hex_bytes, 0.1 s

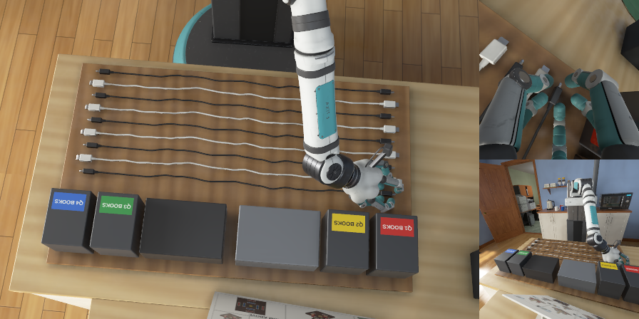R 365 1373 373, 72 69 -5, -27 22 -94, 36, tips 0 -27 147, 25 -8 147, 15 22 146, -14 21 146, -23 -9 146. Base. Camera 1412, 0 95 31, 100 0 0

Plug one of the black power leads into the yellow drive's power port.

7F37FE80B800800800E0280082E8007D980B8017E87DA8018197DB7FC82E80F7FC800800800
